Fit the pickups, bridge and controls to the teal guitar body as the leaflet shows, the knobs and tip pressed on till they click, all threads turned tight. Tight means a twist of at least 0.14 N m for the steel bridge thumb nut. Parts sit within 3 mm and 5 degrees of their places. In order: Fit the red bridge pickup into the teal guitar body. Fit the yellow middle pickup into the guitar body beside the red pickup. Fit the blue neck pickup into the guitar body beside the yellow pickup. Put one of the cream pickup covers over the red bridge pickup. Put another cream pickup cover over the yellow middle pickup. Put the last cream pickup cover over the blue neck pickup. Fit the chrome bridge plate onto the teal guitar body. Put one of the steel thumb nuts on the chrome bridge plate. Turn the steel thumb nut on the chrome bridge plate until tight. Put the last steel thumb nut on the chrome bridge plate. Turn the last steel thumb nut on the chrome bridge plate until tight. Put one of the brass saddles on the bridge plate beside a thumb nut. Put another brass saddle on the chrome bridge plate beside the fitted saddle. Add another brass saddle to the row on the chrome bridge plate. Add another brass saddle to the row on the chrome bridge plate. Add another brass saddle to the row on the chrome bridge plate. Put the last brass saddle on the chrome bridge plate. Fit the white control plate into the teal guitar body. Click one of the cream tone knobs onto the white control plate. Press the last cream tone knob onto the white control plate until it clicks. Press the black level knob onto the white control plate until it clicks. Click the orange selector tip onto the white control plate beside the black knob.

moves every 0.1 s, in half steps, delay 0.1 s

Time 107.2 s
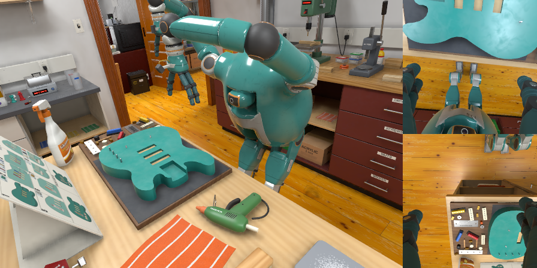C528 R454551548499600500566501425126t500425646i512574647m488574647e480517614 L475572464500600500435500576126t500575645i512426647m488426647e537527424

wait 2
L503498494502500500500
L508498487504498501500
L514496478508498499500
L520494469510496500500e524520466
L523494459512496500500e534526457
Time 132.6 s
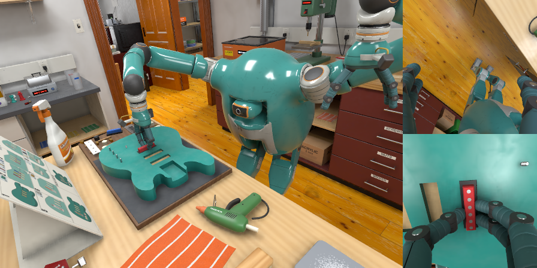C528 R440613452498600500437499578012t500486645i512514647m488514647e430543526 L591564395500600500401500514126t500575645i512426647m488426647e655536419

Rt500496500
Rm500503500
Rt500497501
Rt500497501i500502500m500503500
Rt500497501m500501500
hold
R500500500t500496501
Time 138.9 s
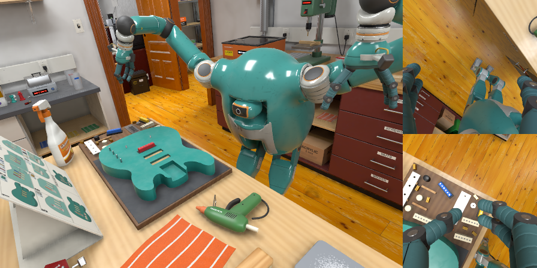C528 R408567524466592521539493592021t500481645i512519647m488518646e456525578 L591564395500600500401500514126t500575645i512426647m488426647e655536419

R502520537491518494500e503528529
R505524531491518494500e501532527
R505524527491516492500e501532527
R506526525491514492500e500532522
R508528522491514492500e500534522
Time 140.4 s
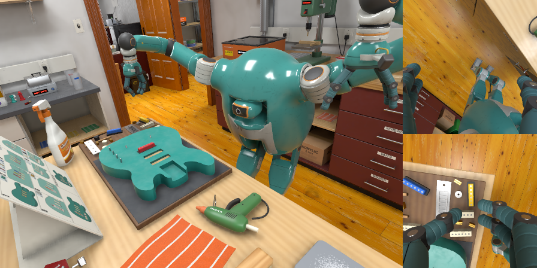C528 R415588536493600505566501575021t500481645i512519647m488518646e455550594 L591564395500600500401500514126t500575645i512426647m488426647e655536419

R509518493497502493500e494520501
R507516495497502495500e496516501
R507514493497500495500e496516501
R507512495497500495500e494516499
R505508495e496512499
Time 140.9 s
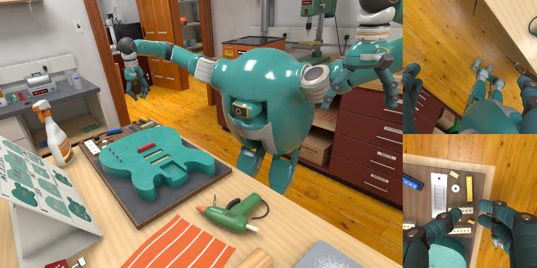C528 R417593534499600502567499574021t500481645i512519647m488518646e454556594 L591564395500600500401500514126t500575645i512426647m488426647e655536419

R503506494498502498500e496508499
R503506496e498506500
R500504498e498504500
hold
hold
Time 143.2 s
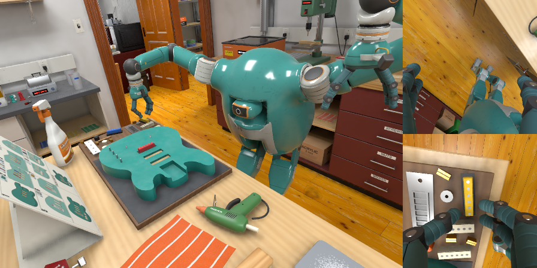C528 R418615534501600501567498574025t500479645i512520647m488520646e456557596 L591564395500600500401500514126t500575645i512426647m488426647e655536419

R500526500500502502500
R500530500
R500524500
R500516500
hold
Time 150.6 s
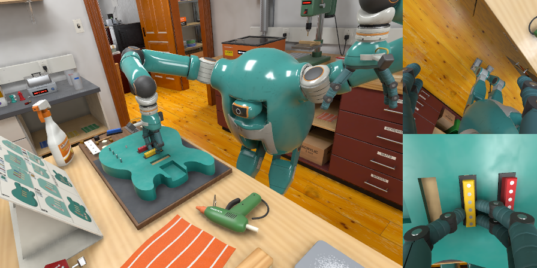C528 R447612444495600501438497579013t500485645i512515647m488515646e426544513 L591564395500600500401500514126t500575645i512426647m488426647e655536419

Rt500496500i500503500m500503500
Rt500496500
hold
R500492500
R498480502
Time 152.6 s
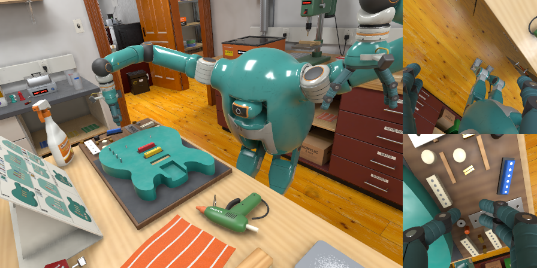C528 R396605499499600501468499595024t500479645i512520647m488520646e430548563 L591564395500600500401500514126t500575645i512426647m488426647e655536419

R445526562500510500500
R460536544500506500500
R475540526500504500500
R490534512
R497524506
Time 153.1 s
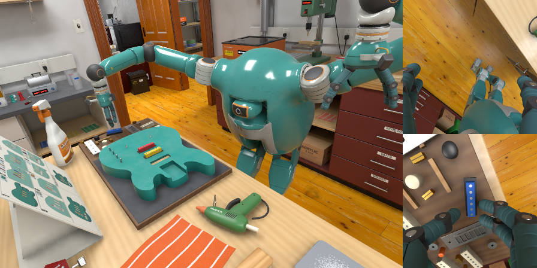C528 R385613512500600501475499597024t500479645i512520647m488520646e432549567 L591564395500600500401500514126t500575645i512426647m488426647e655536419

R500512502
R500504500
hold
hold
R498508500
R496514499
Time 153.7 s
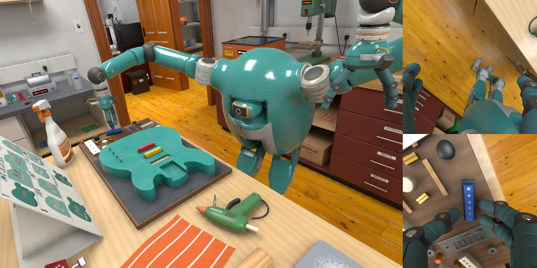C528 R384615512500600501475499597024t500479645i512520647m488520646e432549568 L591564395500600500401500514126t500575645i512426647m488426647e655536419

R496522499502500500500
R496528501
R498524502
R500514500
R500506498
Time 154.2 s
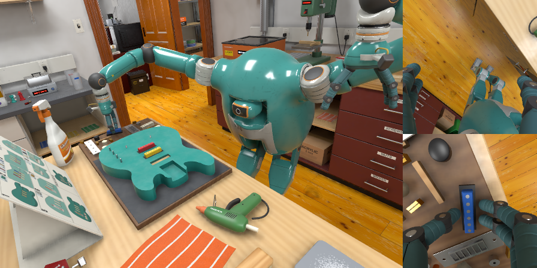C528 R383621512500600502475498597024t500479645i512520647m488520646e431550566 L591564395500600500401500514126t500575645i512426647m488426647e655536419

hold
hold
Rt500504500i500495500m500496500
Rt500505500i500494500m500495500
hold
Rt500505500i500494499m500495500
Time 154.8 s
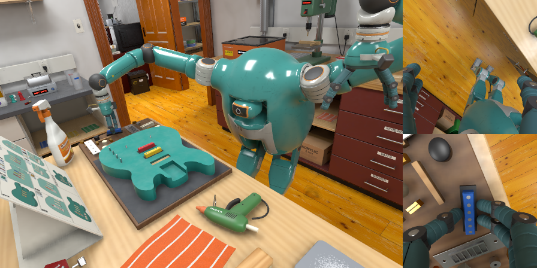C528 R383622512500600502475498597017t500482645i512516647m488516646e431550566 L591564395500600500401500514126t500575645i512426647m488426647e655536419

Rt500505500i500494499m500495500
Rt500505500i500494500m500495500
Rt500501500i500499500m500499500
Rt500505497i500496498m500497498
Rt500509496i500493497m500494497
Rt500512495i500491496m500492497
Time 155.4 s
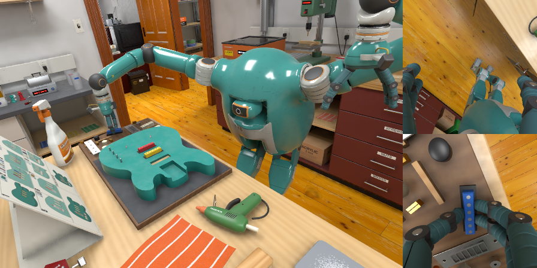C528 R383622512500600502475498597011t500485646i512513647m488513647e431550566 L591564395500600500401500514126t500575645i512426647m488426647e655536419

Rt500511496
Rm500492497
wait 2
R500494500
R500488500
R500476500
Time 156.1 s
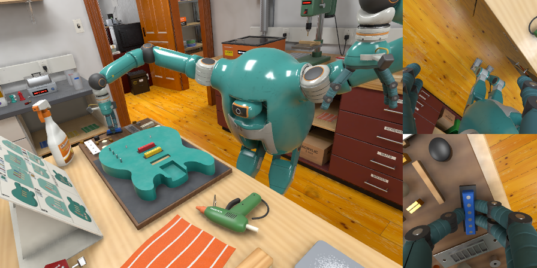C528 R383621512500600502475498597010t500486645i512512647m488513646e431550566 L591564395500600500401500514126t500575645i512426647m488426647e655536419

R502460498
R508440489
R518428477
R539434452500494500500
R559450429500490500500
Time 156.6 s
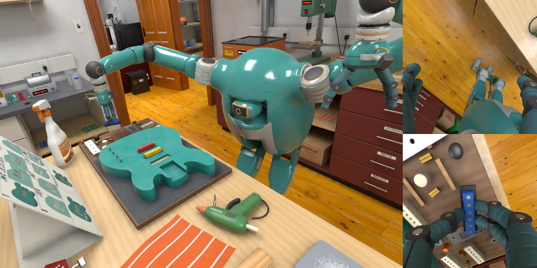C528 R386607508499600501474498597009t500486645i512512647m488513646e432549567 L591564396500600500401500514126t500575645i512426647m488426647e655536419

R569472417502488500500
R572490413502486498500e485488457
R572498411500486498500
R572498411498486500500
R574502413500486500500
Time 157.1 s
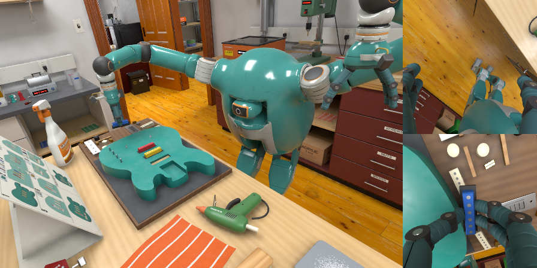C528 R406602485499600502462497593009t500486645i512512647m488513646e428546556 L591564395500600500401500514126t500575645i512426647m488426647e655536419

R574502413500486500500
R574500411500486498500
R574500411500486498500e492488419
R574500413500486500500e498484416
R574500413500488500500e503486411
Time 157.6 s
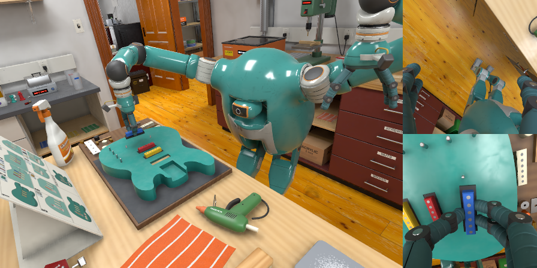C528 R427602462499600503450497587009t500486645i512512647m488513646e424544536 L591564395500600500401500514126t500575645i512426647m488426647e655536419

R574500413500488500500e508490406
R571500415498486500500e514492407
R566506422498488500500
R559510431500492500500
R544516447500496500500
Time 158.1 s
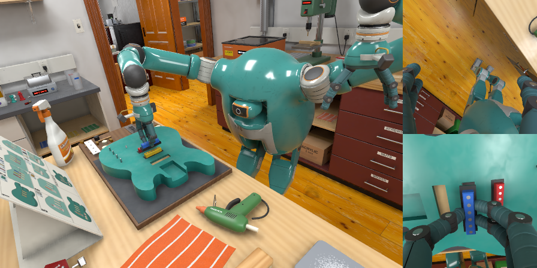C528 R446602439498600503440496580009t500486645i512512647m488513646e427541511 L591564395500600500401500514126t500575645i512426647m488426647e655536419

R533520461
R520522477498498500500
R508520489
R502512498
hold
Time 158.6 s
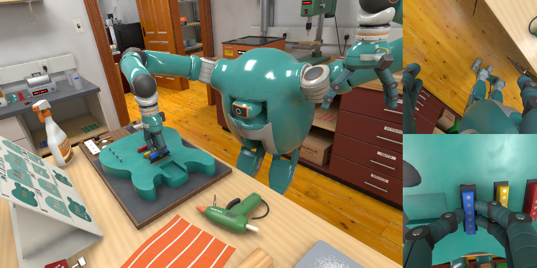C528 R452608431498600503439497579009t500486645i512512647m488513646e430544500 L591564395500600500401500514126t500575645i512426647m488426647e655536419

hold
hold
R500502500500500498500
R500504502
R500508502500500498500
R500508500
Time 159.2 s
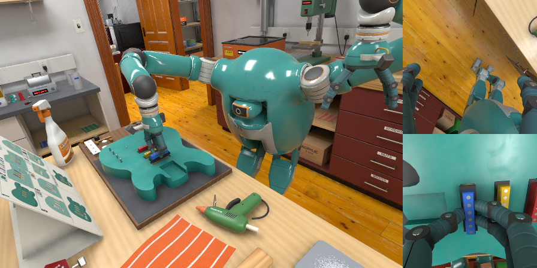C528 R452608432499600503439497579009t500486645i512512647m488513646e430544500 L591564395500600500401500514126t500575645i512426647m488426647e655536419

R500508500
R500508500
R500508500
R500506500
R500506500
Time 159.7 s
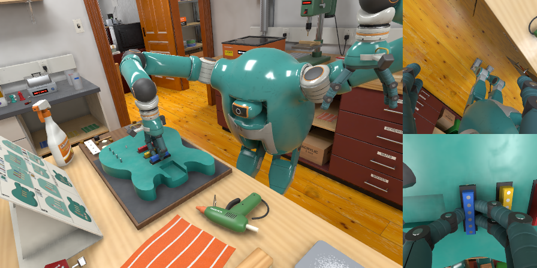C528 R452611432499600503439497579009t500486645i512512647m488513646e429545500 L591564395500600500401500514126t500575645i512426647m488426647e655536419

R500508500
R500508500
R500506500
R500506500
hold
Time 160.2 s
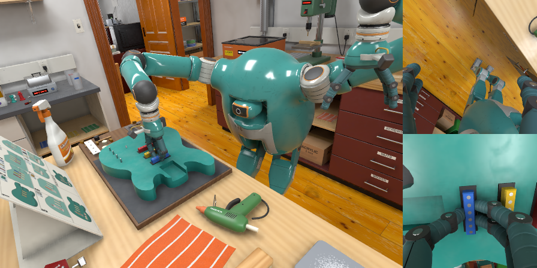C528 R452612432499600503439497579009t500486645i512513647m488513646e429546500 L591564396500600500401500514126t500575645i512426647m488426647e655536419

R500500500
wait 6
R500502502
R500506502
hold
hold
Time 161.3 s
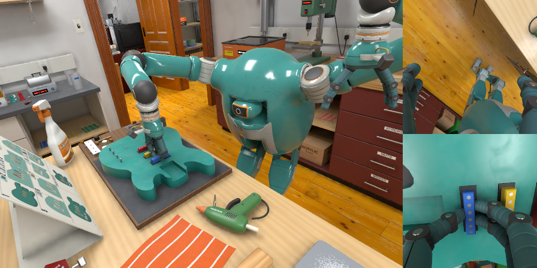C528 R453612432499600503439498579009t500487645i512513647m488513646e429546500 L591564395500600500401500514126t500575645i512426647m488426647e655536419

R500500500500500500500
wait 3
Rt500509496
Rt500504499i500496499m500496499
Rt500499500i500501500m500501500
Rt500498500i500502500m500502500
Rt500497500i500503500m500503500
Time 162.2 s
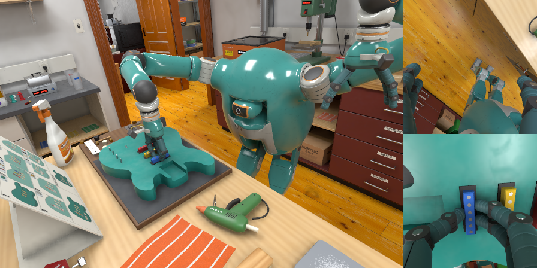C528 R452612432499600502439498579012t500486645i512514647m488514647e429546500 L591564396500600500401500514126t500575645i512426647m488426647e655536419

Rt500496500i500503500m500503500
Rt500496500i500503500m500503500
Rt500496500
hold
R500494500
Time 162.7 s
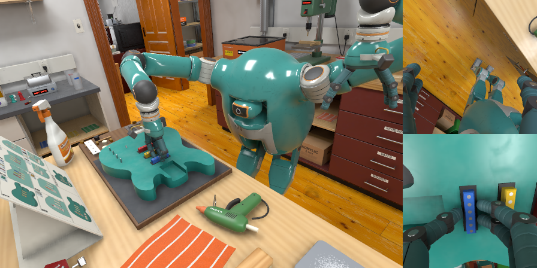C528 R453612432499600502439498579020t500481645i512517647m488518647e429546500 L591564395500600500401500514126t500575645i512426647m488426647e655536419

R500484500
R495474517i500501500
R487466542m500501500
R478470569500498500500t500496501i500505500m500504500
R470480594500496498500
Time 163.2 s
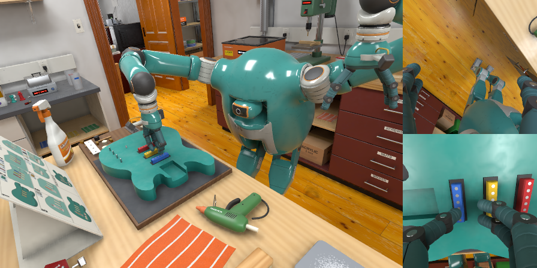C528 R451606438499600502439498579022t500480645i512518647m488518647e428544505 L591564395500600500401500514126t500575645i512426647m488426647e655536419

R465490608500496498500t500497500
R465496610500494500500m500502500
R465498610500494500500e500500618
R466498612502494498500
R466498612502494498500
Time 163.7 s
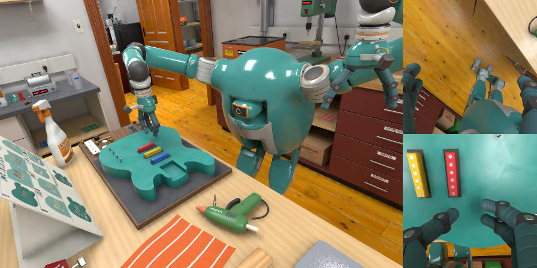C528 R441604467499600501435499576029t500476645i512523647m488522647e424544535 L591564395500600500401500514126t500575645i512426647m488426647e655536419

R465500612500494500500
R465500612500492500500
R466498612500492498500
R466500612500494498500
R466502612502494500500e563524596
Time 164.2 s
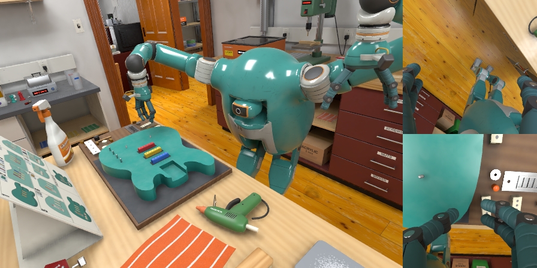C528 R432604498500600500430500571029t500476645i512523647m488522647e433547569 L591564395500600500401500514126t500575645i512426647m488426647e655536419

R468512602502494500500e561526582
R473526587e556522564
R480538568500498500500
R489544543
R494540521502498500500
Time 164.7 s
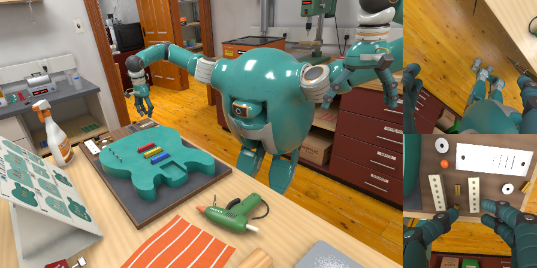C528 R425611521500600500427500569029t500476645i512523647m488522647e449553590 L591564396500600500401500514126t500575645i512426647m488426647e655536419

R497530508
R500516502
R500506500
hold
hold
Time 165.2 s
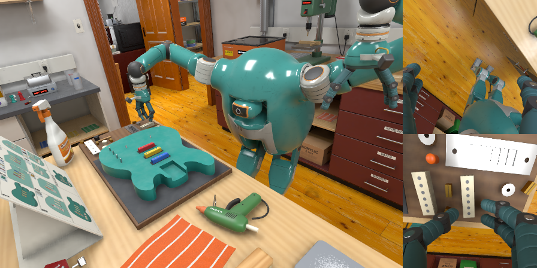C528 R424616523500600501427500568029t500476645i512523647m488522647e451553591 L591564395500600500401500514126t500575645i512426647m488426647e655536419

hold
R500508500
R500516498
R498524498498502500500
R498530500
R500524500
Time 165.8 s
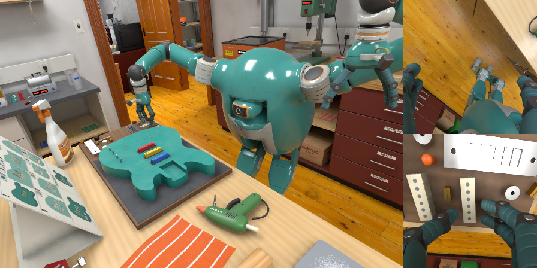C528 R424621523500600500427500569029t500476645i512523647m488522647e451552591 L591564395500600500401500514126t500575645i512426647m488426647e655536419

R500514500
R500508500
hold
hold
Rt500504500i500495500m500495500
Rt500505500i500494500m500494500
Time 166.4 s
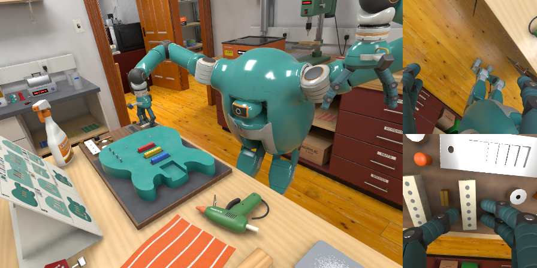C528 R424624523500600500427500569029t500476645i512523647m488522647e451552591 L591564395500600500401500514126t500575645i512426647m488426647e655536419

Ri500494500
Rt500505500i500494499m500494499
Rt500505500i500494499m500494499
R500500500500502500500t500502500i500494500m500495500
Rt500502499i500498499m500498499
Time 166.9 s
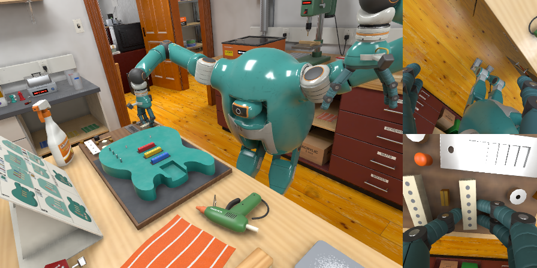C528 R424624523500600500427500569017t500482646i512516647m488516647e451552591 L591564395500600500401500514126t500575645i512426647m488426647e655536419

Rt500507497i500495498m500496498
Rt500511496i500493497m500493497
Rt500511495
Rt500511496i500492497m500492497
hold
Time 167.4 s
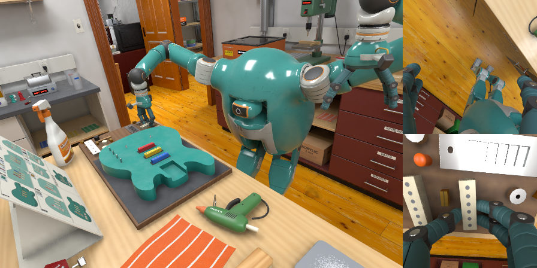C528 R424624523500600500428500569015t500483645i512515647m488515646e451552591 L591564395500600500401500514126t500575645i512426647m488426647e655536419

Ri500491497
hold
hold
R500494500
R500488500e501508504
R500476500
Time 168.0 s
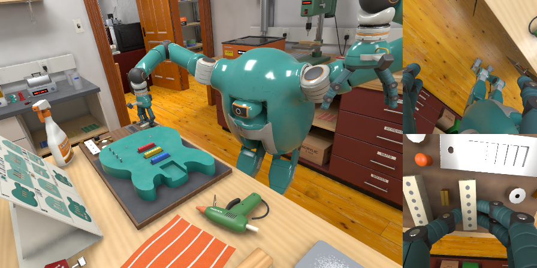C528 R424623523500600500428500569014t500483645i512515647m488515646e451552591 L591564395500600500401500514126t500575645i512426647m488426647e655536419

R500462498
R502440486
R505426468500502500500
R513434437500504500500
R520450408500506500500
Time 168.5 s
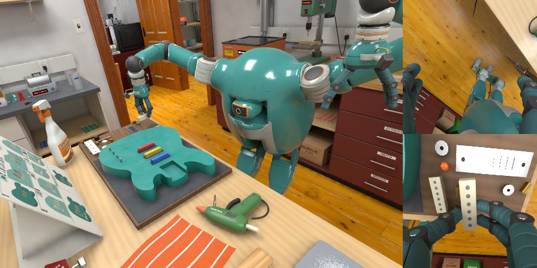C528 R425608518500600500429500570014t500483645i512515647m488515646e449552590 L591564396500600500401500514126t500575645i512426647m488426647e655536419

R523472392500506500500
R524490386500508500500
R524498384498508500500
R524498386498508500500
R523500388498506500500
